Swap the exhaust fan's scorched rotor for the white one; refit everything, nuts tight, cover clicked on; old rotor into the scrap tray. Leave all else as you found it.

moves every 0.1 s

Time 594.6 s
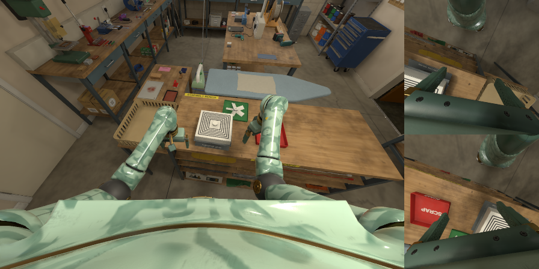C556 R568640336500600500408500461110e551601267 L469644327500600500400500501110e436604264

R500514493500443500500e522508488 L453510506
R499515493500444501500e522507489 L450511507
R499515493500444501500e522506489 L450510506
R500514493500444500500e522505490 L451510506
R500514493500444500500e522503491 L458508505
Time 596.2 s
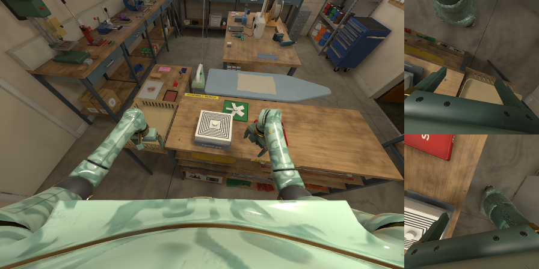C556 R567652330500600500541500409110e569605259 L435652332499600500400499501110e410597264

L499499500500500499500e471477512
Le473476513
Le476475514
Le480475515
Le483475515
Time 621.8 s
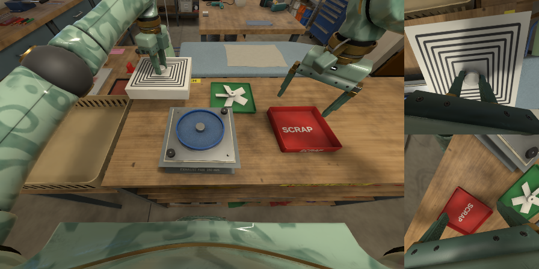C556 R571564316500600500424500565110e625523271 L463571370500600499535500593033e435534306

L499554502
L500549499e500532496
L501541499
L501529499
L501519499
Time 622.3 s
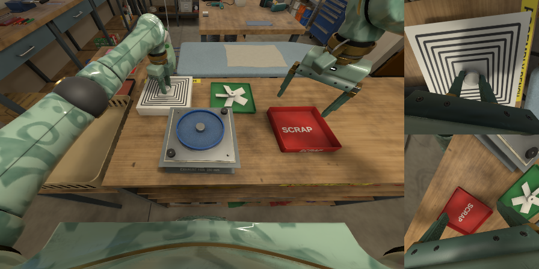C556 R571564317500600500424500565110e625523271 L463595371500600500535500594033e435548304

L500508499
hold
L500501499
hold
L500501499500500500519
L500500499
L500499499
hold
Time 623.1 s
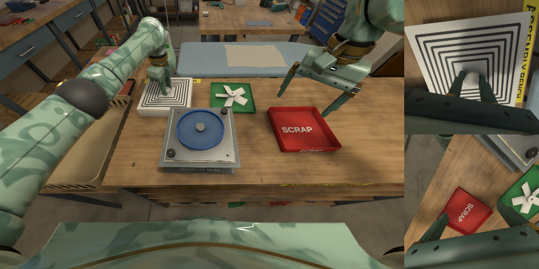C556 R571564317500600500424500565110e625523271 L463596371500600500535500593033e435549304

L500497499
L500489499
L500479498500504500488
L503470487500521500500
L506466474500539500500
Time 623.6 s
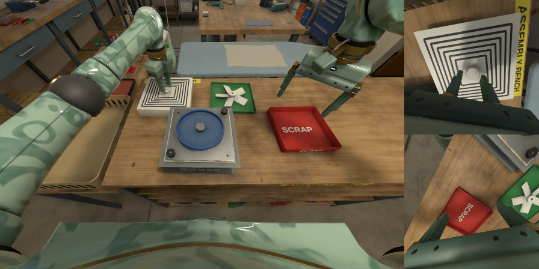C556 R571564317500600500424500565110e625523271 L463589369500600500546500589040e433547304

L507469463500550500500
L508473458499553500500e466494494
L509478454499553500500e465486494
R499499500501500500460 L509482452498553500500e469485494
R491501501501501500460 L510488450498553500500e474487493
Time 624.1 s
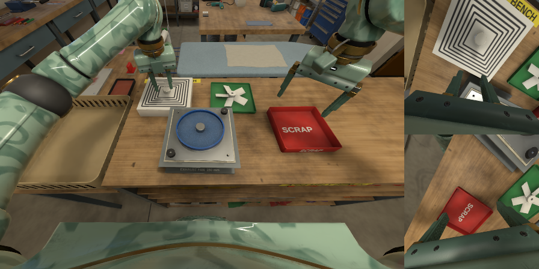C556 R571564317500600500424500565110e625523271 L467576350500600502596500527040e416544301

R480502503500501499460 L510492449499553500500e477489493
R467504506500501499467 L510495449499553500500e481492493
R457506509500502500500 L510497448498553500500e486494495
R451507510500503500500 L510497449498553500500e489493496
R449507509500503500500 L511498448498553500500e493495497
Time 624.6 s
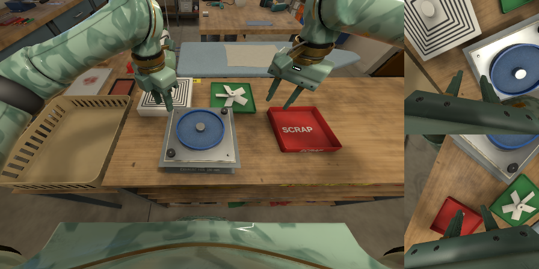C556 R553567320501600500426501568040e614521283 L472573322500600501572501430040e407540298

R449506509501503500500 L511498448499553500500e497496499
R449507509501503501500 L511498448499553500500e501496501
R450509510500503501500 L511499449499553500500e503498502
R453509510500502501500 L510501451498551500500e507498503
R464511507501502501500 L508505459498542500500e508503504
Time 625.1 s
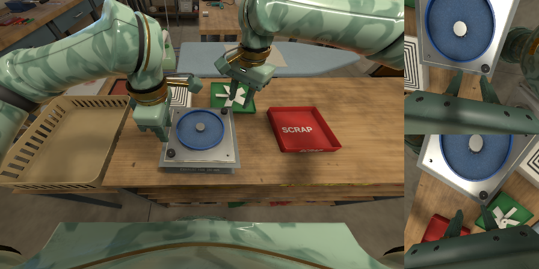C556 R528571326501600499430501571040e593521297 L477573296500600501486501401040e408538299

R477511504 L506508471499531500500e507509503
R489507502501501500500 L504506485499517499500
hold
L500500498500501500500
hold
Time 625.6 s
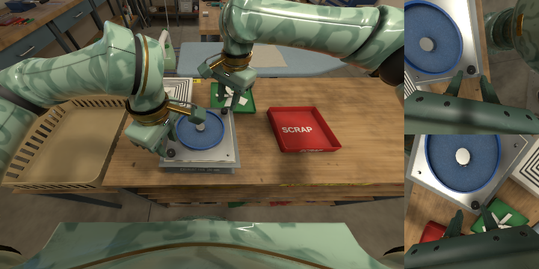C556 R521574327501600500431500572040e588523300 L479575289500600500458500409040e410541300

R501500500
hold
hold
R501500500 L500500500
hold
hold
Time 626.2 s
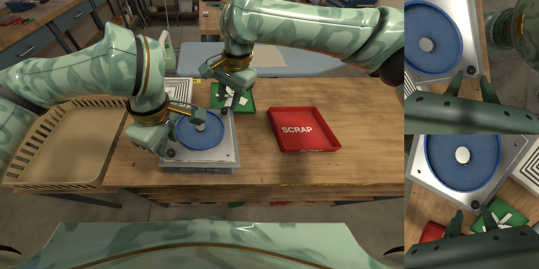C556 R522574327500600500431500572040e588523300 L479576289500600500458500409040e410541300

hold
R499509503 L500509500
R499519506 L499517500
R499523507 L499520500
R499520505 L499518500
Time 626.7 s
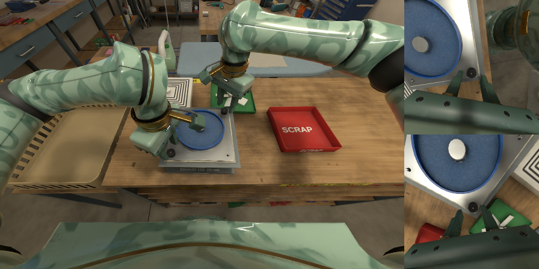C556 R521579329500600500431500572040e587527300 L479580289500600500458500409040e410546298

R500517502 L500516499
R500514500 L500513499
R500508499 L500508499
R500503499
hold
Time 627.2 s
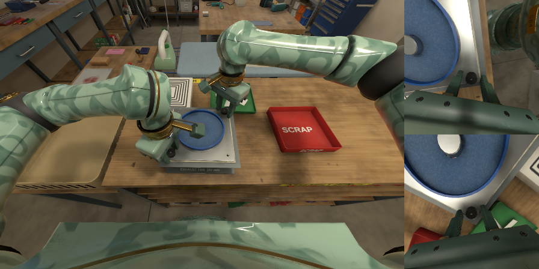C556 R521587330500600500431500572040e587531301 L479587289500600500458500409040e409552297

hold
R500499500500500500460 L500499500499500500460
hold
L500500500500500500500
hold
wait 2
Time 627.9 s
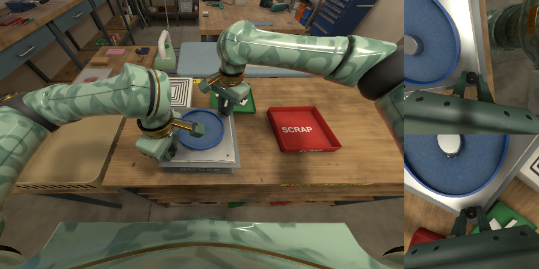C556 R521587330500600500431500572023e587531301 L479587289500600500458500409023e409552297

R500499499500475500500 L500500499500475500500
R500499499500450500500e500518500 L500500499500450500500e496483503
R500499499499438500500 L500500500500438500500
R500499499499437500500 L500499500500438501500
R500499499499437500500e497520499 L500499500500437501500e498478502
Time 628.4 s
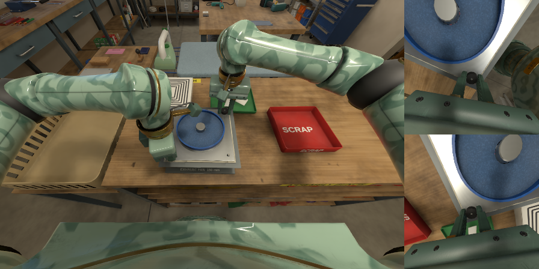C556 R521586330500600501401500513023e587538300 L479586289501600500524500403023e408543298

R500499499499438500500 L500499500500437501500
R500499499499438500500 L500499500500437501500
R500499499499438500500e494519498 L500499500500437501500
R500499499499437500500 L500499501500437500500
R500499499499437500500e493520498 L500499501500438500500
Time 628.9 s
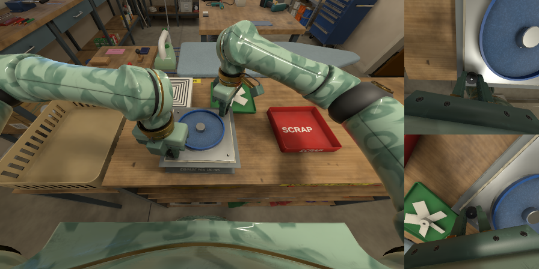C556 R521587330500600501455501411023e585549300 L479587289501600500600499491023e407532299

R500499499499437500500 L500499501500438501500
R501499499499438500500e497506499 L500499501500437500500
R501499500499438500500e500498500 L500499501500437500500
R501499500499438500500e500497501 L500499501500438501500
R501499500499438500500e500499501 L500499501500438501500
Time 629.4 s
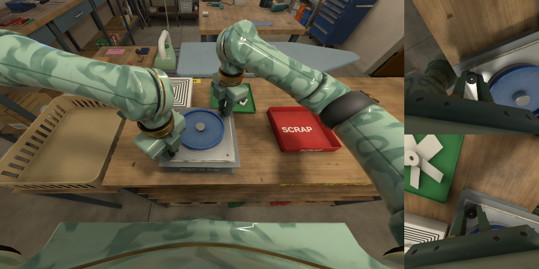C556 R521586330500600501561501421023e583553299 L479587289501600500552500586023e408520298

R501499500499437500500e500499500 L499499500500437500500
R500499500499437500500e500498500 L499499500499437500500
R500499500500438500500e500498501 L499499500499438500500
R500499500500438500500e500498501 L500499500499438500500
R500499500500438500500e500498501 L500499500499438500500
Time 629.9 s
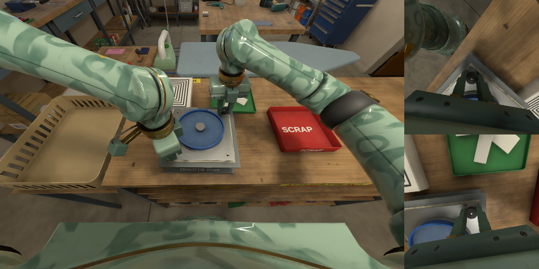C556 R521586330500600500598500521023e583553299 L479586289500600500445500584023e410509296

R500499500500438500500e499499500 L500499500499437500500
R500499500500438500500e498500500 L500499500499437500500
R499499500500437500500e498501500 L500499500499437500500
R499499500500445500513e499498501 L500499500499446500513
R499499500500487500500 L500499500500488500500
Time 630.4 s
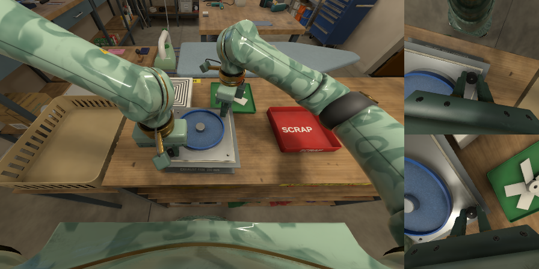C556 R521586330500600500528500596025e583553299 L479587289500600500400500490032e415498294

R499499500500533500500 L500499500500533500500e494514504
R500500500500558500500 L499500499500558500500
R500500500500563500500 L500500499500563500500
R501499499500563500500 L500499499500563500500
R501499499500562500500 L500499499500562500500
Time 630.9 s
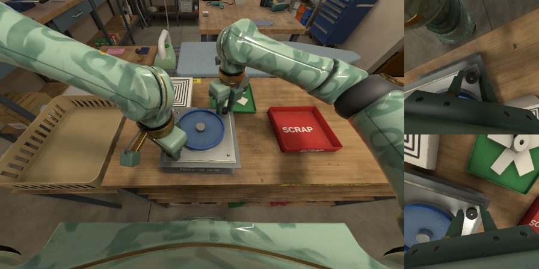C556 R521586330500600500586500551036e586543300 L479586289500600500421500561036e411506296

R500499499500562500500 L500500500500562500500
R500499500500562500500 L500500500500562500500
R500499500500563500500 L500500499500563500500
R500499500500563500500e500483500 L500500499500563500500e495525504
R500499499500563500500 L500500499501562500500
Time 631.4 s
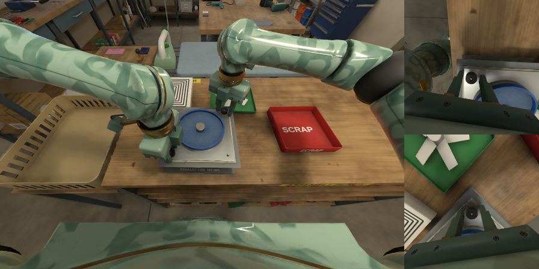C556 R521586330500600500577500436036e587533301 L479586289500600499532501595036e408518298

R500499499500562500500 L500500500501562499500
R500499500500562500500 L500500499500562500500
R500499500500562499500 L500500499500562500500
R500500500500562500500 L500500499500563500500
R500499499500562500500 L500500499500562500500e499524501
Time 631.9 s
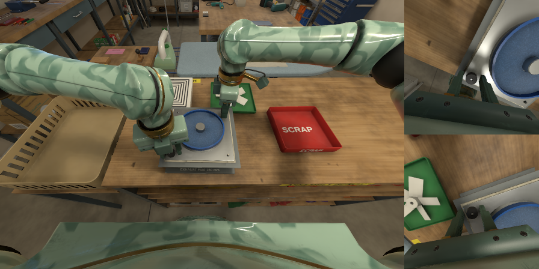C556 R521586330500600500475500403036e587523300 L479586289500600500599500512036e407529298

R501499499500562500500 L500500499500562500500
R500499499500563500500 L500500499500563500500
R500499500500563500500 L500500500500563499500
R500499500500562500500 L500500500500562499500
R500499500500562500500 L500500499501562500500e503524498
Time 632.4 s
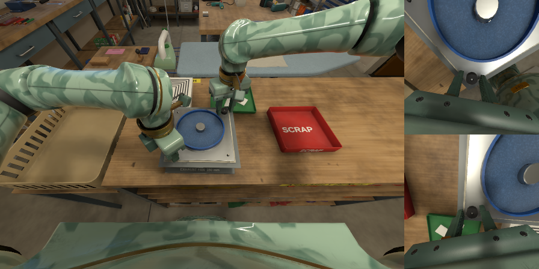C556 R521586330500600500402500480036e584513299 L479586289500600499554499416036e407540298

R500499499500562500500 L500500499501562500500
R501499499501563500500 L500500499500562500500
R500500499501558500500 L500500500500558500500
R500499500500537500500 L500499500500538500500
R500499500500515500500 L500499499500515500500
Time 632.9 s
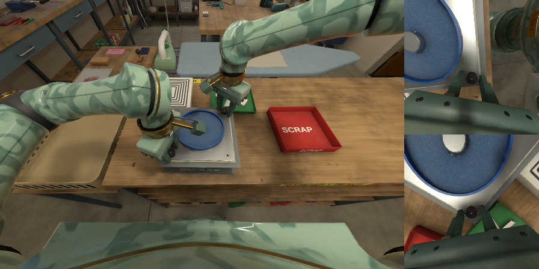C556 R521587330500600500427500569036e579503297 L479587289500600500463500407036e409551297

L500500499
hold
hold
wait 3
R499499499
hold
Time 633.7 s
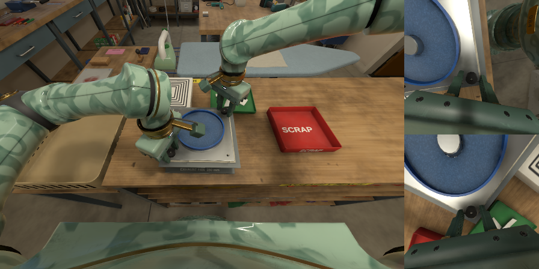C556 R521586330500600500431500573036e579503297 L479587289500600500458500409036e409551297

hold
hold
R500500499499475500464 L500499500500475500464e499494501
R500500499499450500500 L500499500500450500500
R500500500500439500500 L500500500500439500500
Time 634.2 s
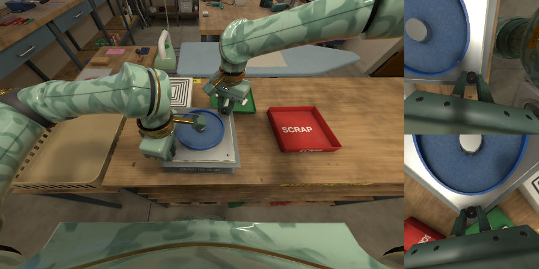C556 R521586330500600500411500545023e581507298 L479586289500600500491500400023e409548298

R500500500500437500500 L500500500500438500500
R500500500499437500500 L500500500500437500500e497478502
R500500499499437500500 L500500500500437500500
R500500499499438500500 L500499500500437500500
R500500499499437501500 L500499500500437500500e499479500
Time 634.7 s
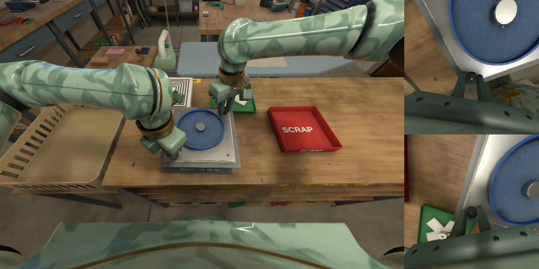C556 R521586330500600500414501449023e585517300 L479586289500600500579500439023e407535299

R500500499499437501500 L500499501500437500500
R500500499499437500500 L500499501500437500500
R500500499499438500500 L500499501500437500500
R500500499499438500500 L500499501500438500500
R500500500499438500500 L500499501500438500500
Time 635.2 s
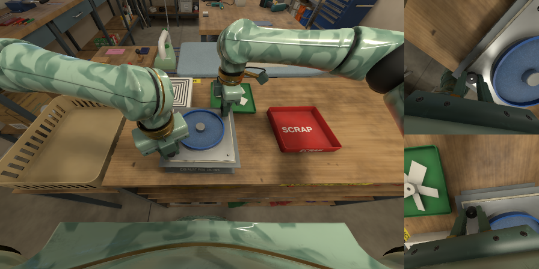C556 R521586330500600501520501402023e587528301 L479586289500600500584500555023e407524298

R500500500499437500500 L499499501500437500500e502481498
R500500500499437500500 L499499501499437500500
R500500500499438500500 L499499501499438500500
R500500500499438500500 L499499500500438500500
R500500500499437500500 L499499500500437500500
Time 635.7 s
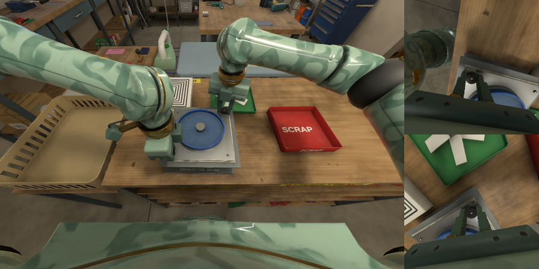C556 R521586330500600500594500465023e587538301 L479586289501600500498500600023e409513297

R500500500500437500500 L499499500499437500500
R499500500500437500500 L499499500499438500500
R499500500500438500500 L499499500499438500500
R499500500500438501500 L500499500499437500500
R499500499499438501500e493523497 L500499500499437500500e509480494
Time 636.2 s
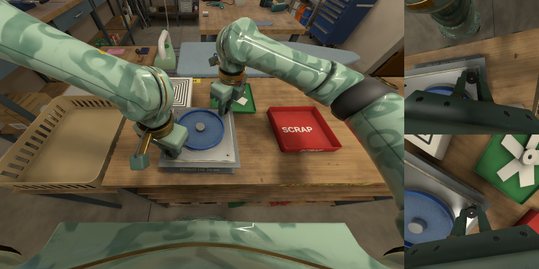C556 R521586330500600500572500569023e585547300 L479586289500600500409500541023e413501294

R499500499499445501513 L500499500499446500513
R498500499499487501500 L500499500500487500500
R499500499500533500500 L500499499500533500500
R500500500500558500500 L500500499500558500500
R500500500500562500500 L500500499500563500500
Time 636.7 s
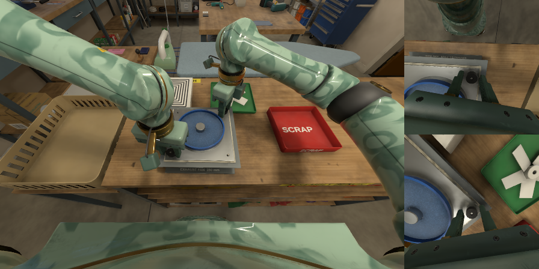C556 R521586330501600500555500584036e585547300 L479586289500600500402500520036e413502294

R500499500500562500500e505482501 L500500499500562500500
R500499499501563500500 L500500499500562500500
R500499499501563500500 L500500500500562500500
R500500499500562500500 L500500500500563500500e493525505
R500499500500562500500 L500500499500563500500
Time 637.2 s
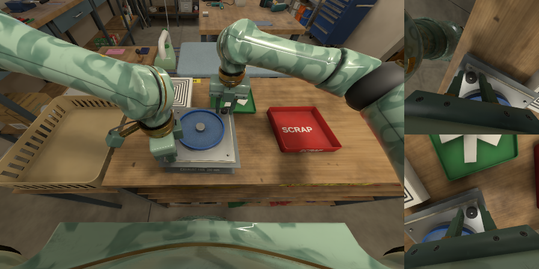C556 R521586330500600500597500476036e587537301 L479586289500600500487500599036e409513297

R500499500500562500500 L499500499500562500500
R500498500500563500500 L500499500501562500500
R500499499500563500500 L500500499501562500500
R500499499500563500500 L500500499500563500500
R500499500500562500500 L500500499500563500500
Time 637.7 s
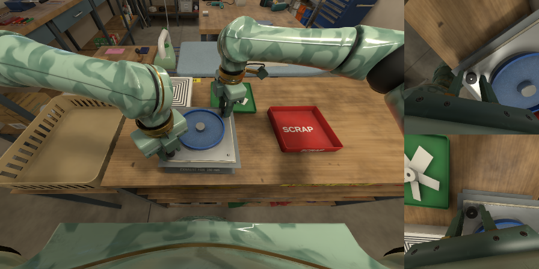C556 R521585329500600500519500402036e587526300 L479585289500600500584500554036e407523298

R500500499500562500500 L500500499500562500500
R501499499500562500500 L500500499500562500500e499524500
R500499499500562500500 L500499500500562500500
R500499500500563500500 L500500500500563499500
R500500500500562500500 L500501499500563499500
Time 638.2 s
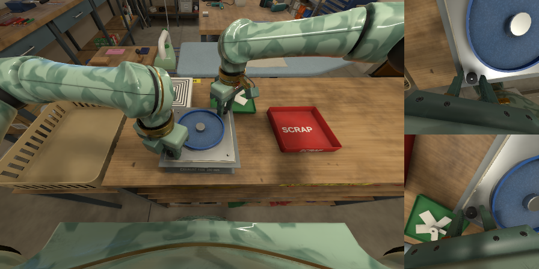C556 R521586330500600500420500440036e585516300 L479586289500600500585500448036e407536299

R500499500500562500500 L500500499500562500500e502524499
R500499499500563500500 L500499499501562500500
R500499500500563500500 L500500499500562500500
R500499500500562500500 L500500499500562500500
R500499500500558500500 L500500500500558500500e505523498
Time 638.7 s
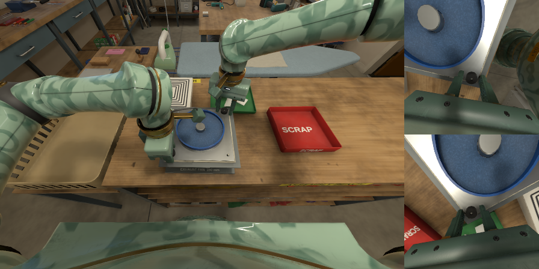C556 R521586330500600500407500536036e581506298 L479586289500600500502500400036e409547298

R501499499500538500500 L500500500500538500500
R500499499 L500500499500515500500
hold
hold
R500499500500475500464 L500499500500474500464
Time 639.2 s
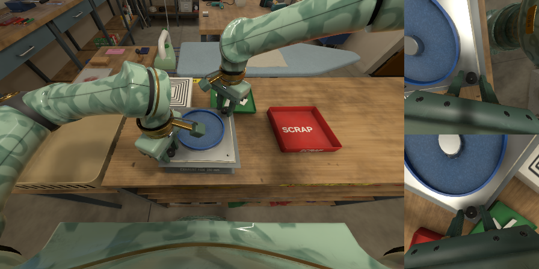C556 R521586330500600500431500572036e579502297 L479586289500600500458500409036e410551297

R500499500500450500500 L500499500500450500500
R500500500500438500500 L500499500500438500500
R500500499500437500500 L500500500500437500500e496478501
R500500499500438500500 L500499500500437500500
R500500499500438500500 L500499500500438500500
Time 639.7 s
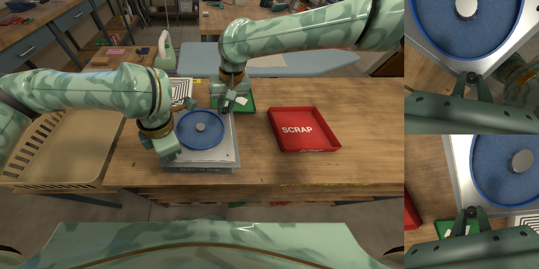C556 R521586330500600500402500480023e584513299 L479586289500600500555500416024e407540298

R500500499499437500500 L500499500500438500500
R500500499499437500500 L500499501500437500500e499479500
R500500499499438500500 L500499501500437500500
R500500499499438500500 L500499501500437500500
R500500499499438500500 L500499501500438500500
